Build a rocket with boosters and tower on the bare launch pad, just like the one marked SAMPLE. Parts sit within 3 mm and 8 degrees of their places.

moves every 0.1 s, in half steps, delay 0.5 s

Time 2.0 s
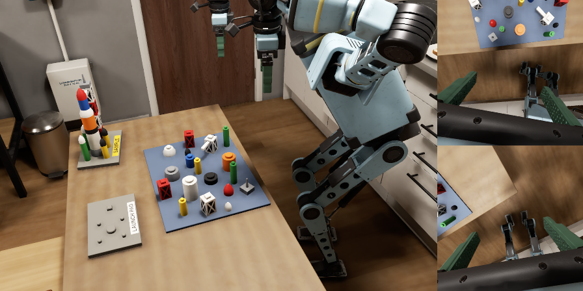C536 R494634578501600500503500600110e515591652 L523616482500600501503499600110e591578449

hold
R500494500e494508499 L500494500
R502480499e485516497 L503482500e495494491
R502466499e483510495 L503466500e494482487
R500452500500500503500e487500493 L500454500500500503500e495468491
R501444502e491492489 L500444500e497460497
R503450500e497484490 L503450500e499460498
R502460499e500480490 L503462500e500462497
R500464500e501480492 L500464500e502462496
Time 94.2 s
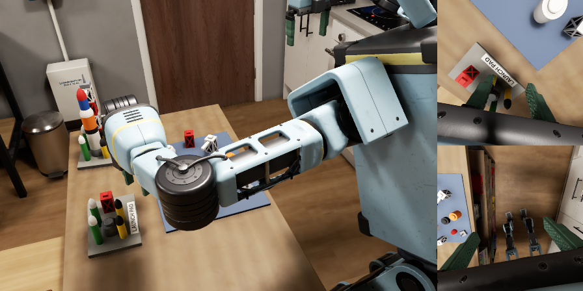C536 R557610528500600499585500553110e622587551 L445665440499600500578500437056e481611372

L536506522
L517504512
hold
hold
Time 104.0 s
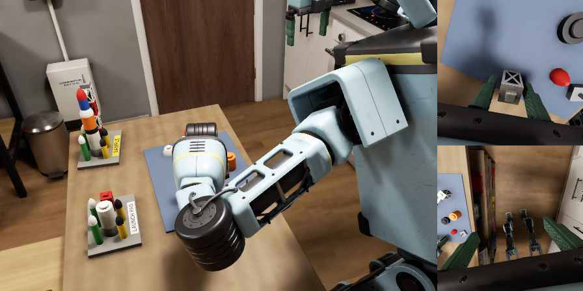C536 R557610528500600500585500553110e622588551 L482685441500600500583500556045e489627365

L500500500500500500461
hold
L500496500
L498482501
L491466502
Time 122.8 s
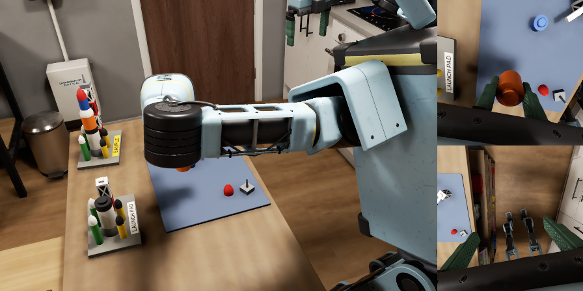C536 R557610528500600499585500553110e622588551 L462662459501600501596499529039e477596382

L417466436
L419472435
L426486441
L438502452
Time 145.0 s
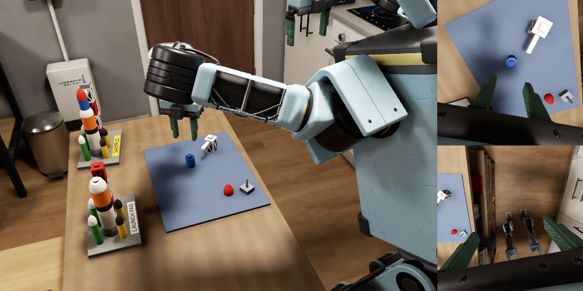C536 R557610528500600500585500553110e622588551 L470663493500600499596500470046e476578425

L510506515e499514511
L503502503
hold
hold
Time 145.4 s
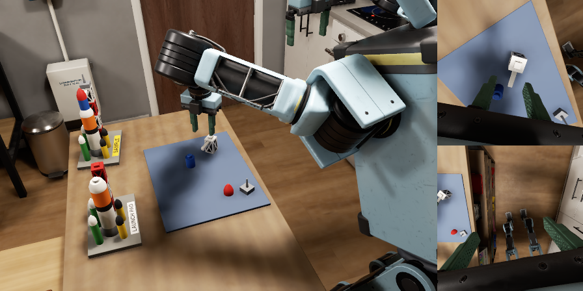C536 R557610528500600500585500553110e622588551 L481670507500600500591500458046e479580440

L500528497
L501552494
L501556494
L500548497
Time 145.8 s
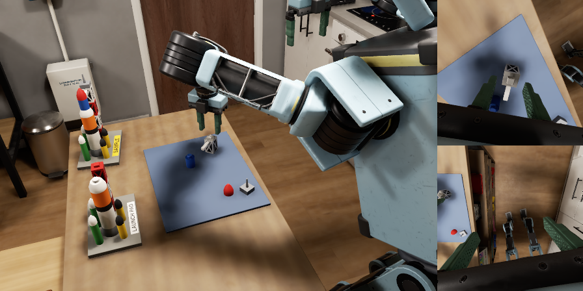C536 R556610528500600500585500553110e622588551 L483671510500600500590500456046e479582442

L502538499
L500524500
L500512500
L500504500
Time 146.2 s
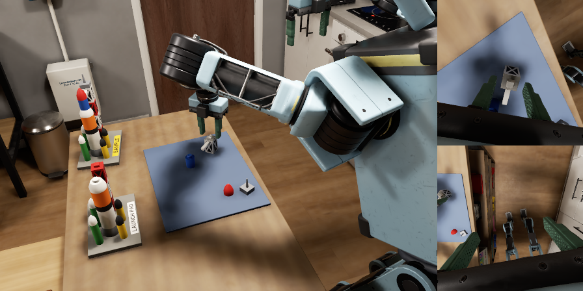C536 R556610528500600499585500553110e622588551 L483678510500600500590500456046e478586444

hold
hold
L500500500500500500460
L500500500500500500460
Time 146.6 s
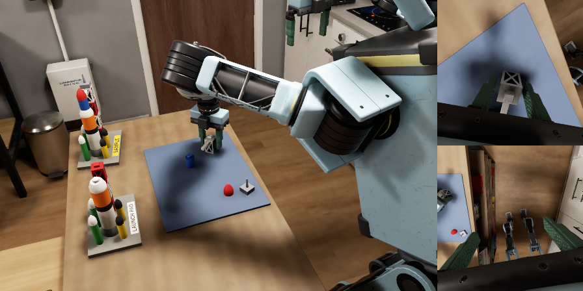C536 R557610528500600500585500553110e622588551 L483685509500600500590500456046e478589445

L500500500500500500460
L500500500500500500470
hold
hold
L500490500
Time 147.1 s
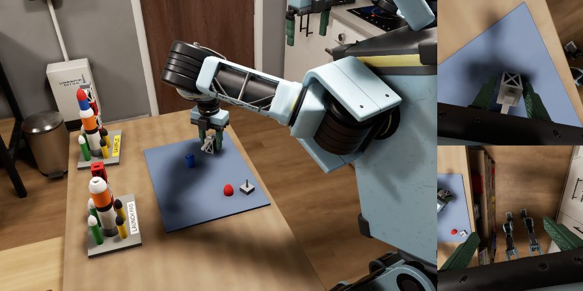C536 R557610528500600500585500553110e622588551 L483685509500600500590500456035e478589445

L500470500
L492450493502496499500
L478436479500492500500
L460436463500486500500
L446442449499482498500
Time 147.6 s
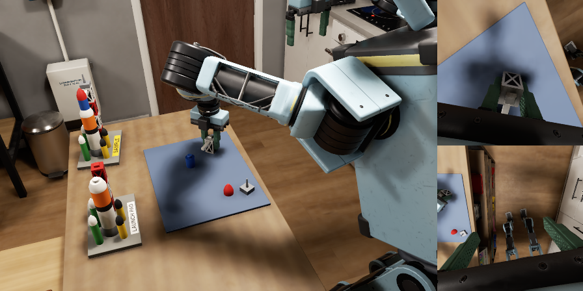C536 R557610528500600499585500553110e622588551 L483685509500600500590500456029e478589445

L436448441499480498500
L435452439498478501500
L435456439498478501500
L434458438498478501500
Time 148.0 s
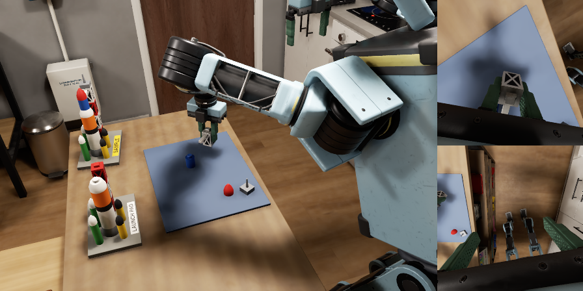C536 R557610528500600499585500553110e622588551 L480674506499600500592501460029e477582436

L433460436500480500500
L431460437500480500500
L432460439498480501500
L434460438498480501500
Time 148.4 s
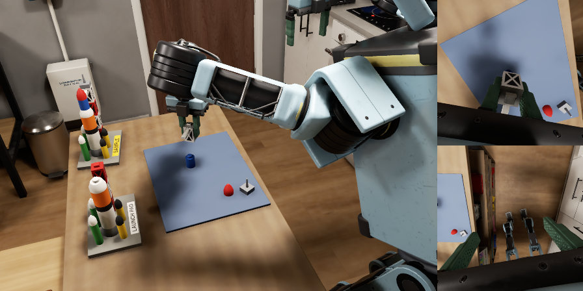C536 R556610528500600499585500553110e622588551 L466662493500600500597500475029e475580420

L434458438498478501500
L433458436498478501500
L432458439498480501500
L432460439500480500500
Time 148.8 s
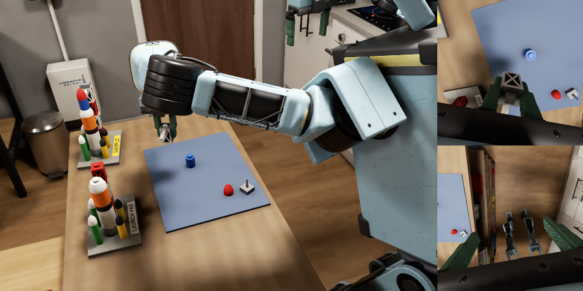C536 R556610528500600499585500553110e622588551 L451653480500600501600500491029e474581407

L431462437500478500500
L431466435498478501500
L436478441498482501500
L447492450498486501500
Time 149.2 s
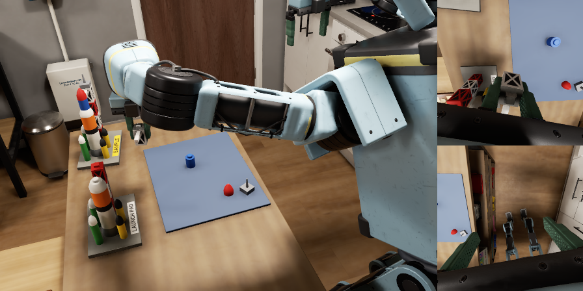C536 R557610528500600499585500553110e622588551 L436644466500600500600500507029e475582399

L462508466498490501500
L482520484
L495520497
hold
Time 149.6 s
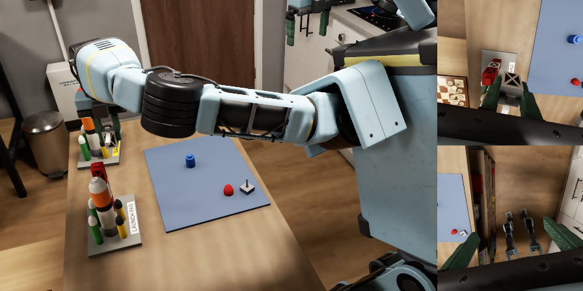C536 R557610528500600499585500553110e622588551 L421636452500600500597500522029e475583397

L500502500
hold
hold
L504514502
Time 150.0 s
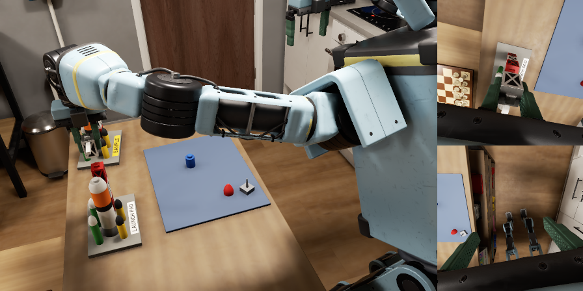C536 R556610528500600499585500553110e622588551 L415639446500600500596500528029e475584398

L507526505500498500500
L505526503
L501516502
L502512499
L500510500
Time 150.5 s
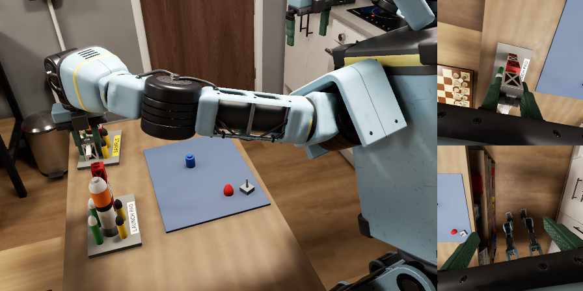C536 R557610528500600500585500553110e622588551 L415640446500600500596500528029e475585397

L500510500
L500508500
L500508500
L500508500
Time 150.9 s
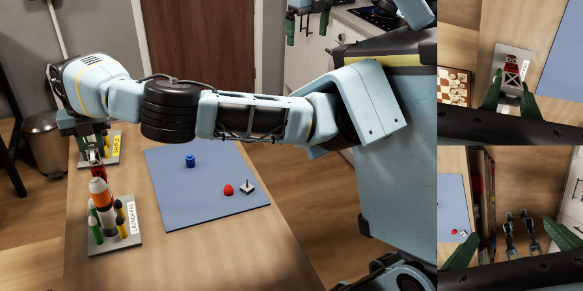C536 R556610528500600499585500553110e622588551 L415645446500600500596500529029e474586397

hold
hold
hold
L498500501
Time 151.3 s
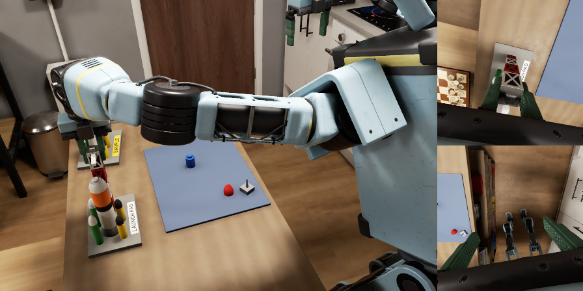C536 R556610528500600500585500553110e622588551 L415647446500600500596500529029e474587397

hold
L500502500
hold
L500500500
hold
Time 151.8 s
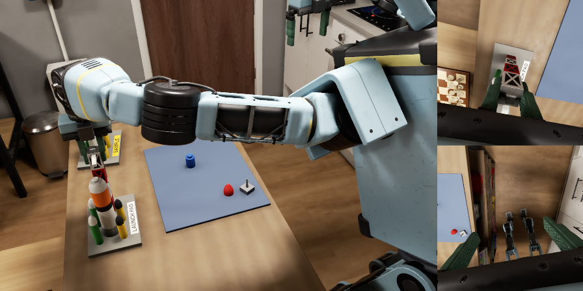C536 R557610528500600499585500553110e622588551 L416647446500600500596500529029e474587397

hold
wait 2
L500500500500500500511
hold
hold
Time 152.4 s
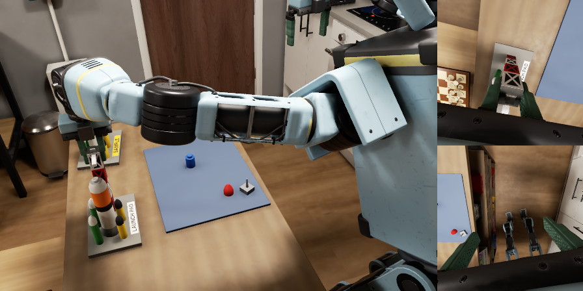C536 R557610528500600500585500553110e622588551 L416647446500600500596500529029e474587397

hold
hold
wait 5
L500480500
L500458500
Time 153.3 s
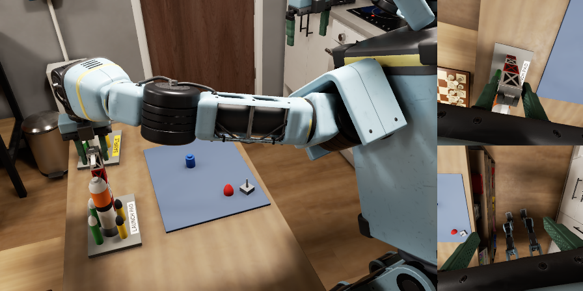C536 R557610528500600500585500553110e622588551 L416647446500600500596500529040e474587397

L507434502
L521426506
L548458518
L573506526
L579540534
L574554543502500499504
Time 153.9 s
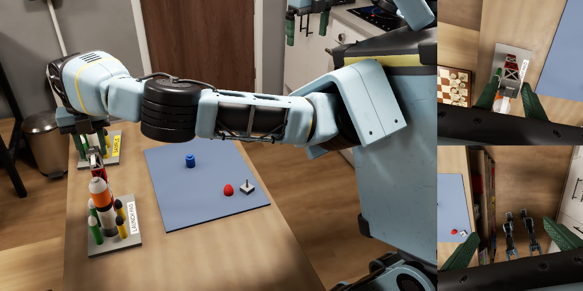C536 R556610528500600499585500553110e622588551 L416638446500600500596500529040e475584397

L567560551
L564560556
L564560559
L559560560
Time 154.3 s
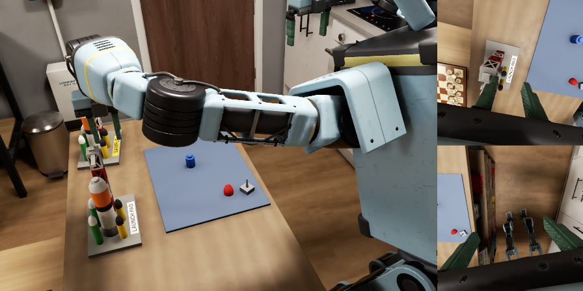C536 R557610528500600499585500553110e622588551 L430636452499600500596501529040e476584391

L558560561
L556558563
L556558565
L555558564503502500500
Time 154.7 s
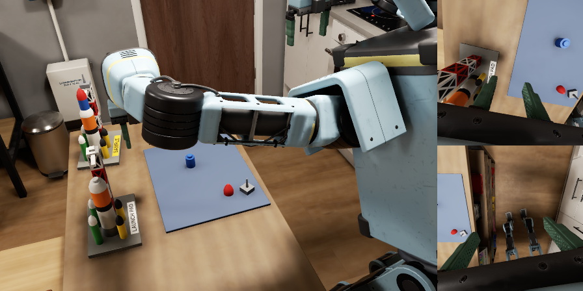C536 R557610528500600500585500553110e622588551 L444649464500600499596500529044e475584394

L551554559
L544548554
L534536542
L521524529
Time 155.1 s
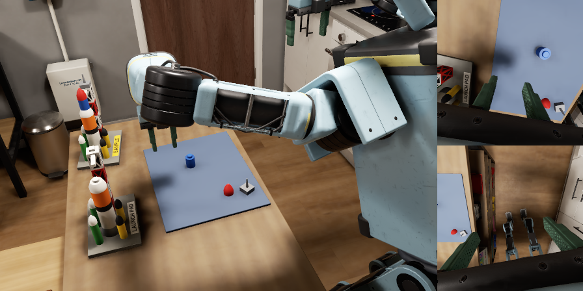C536 R557610528500600500585500553110e622588551 L457662477500600499596500530044e474582408

L509512514
L503504503
hold
hold
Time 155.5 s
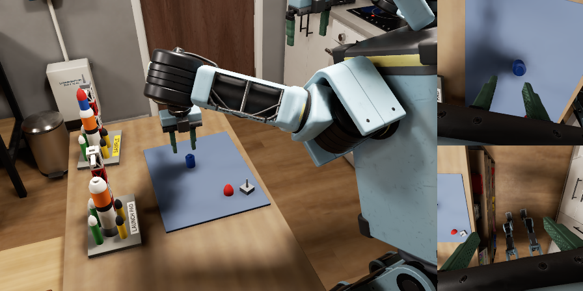C536 R557610529500600500585500553110e622588551 L467673489500600500596500529044e474582421

L497524503
L497548505
L500554503
L500544500
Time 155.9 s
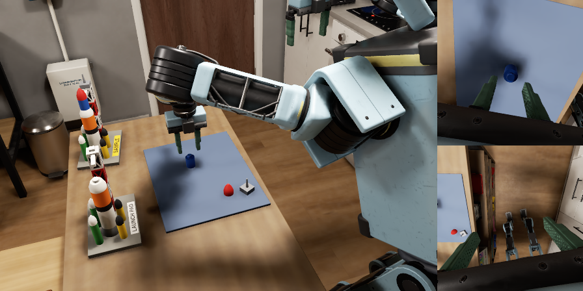C536 R556610528500600500585500553110e622588551 L468674490500600500596500529044e474582424

L500534500
L500524500
hold
L500502500
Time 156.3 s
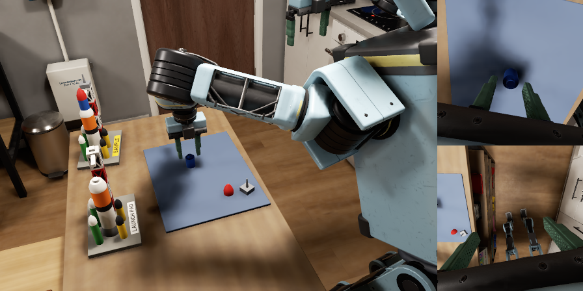C536 R556610529500600499585500553110e622588551 L467682491500600500596500529044e474586427

hold
hold
L500500500500500500460
L500500500500500500460
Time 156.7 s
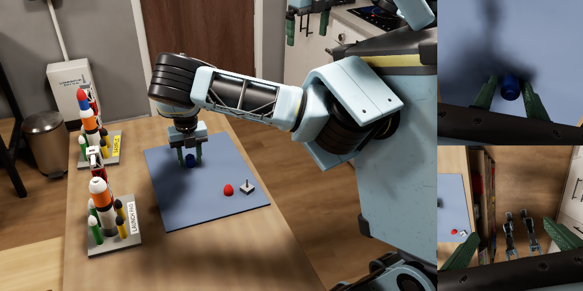C536 R557610528500600500585500553110e622588551 L467688491500600500596500529044e473588429

L500500500500500500463
hold
L499490498
L497472497
L490452485
L475440463
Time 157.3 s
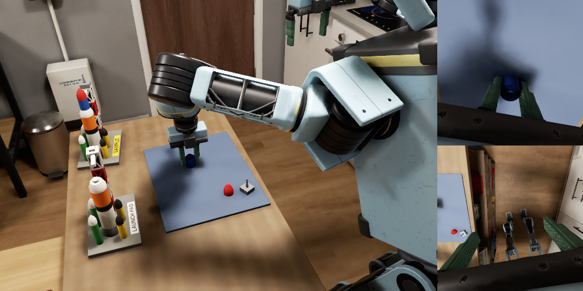C536 R557610528500600499585500553110e622588551 L467688491500600500596500529027e473588429

L460436445
L454436437
L451438434
L453440433497500500500
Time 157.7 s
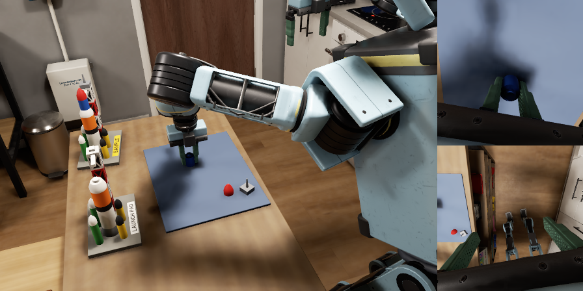C536 R556610529500600499585500553110e622588551 L467683490500600500596500529027e473585425

L452442431e506516425
L449442431e507524430
L449440431
L449440431
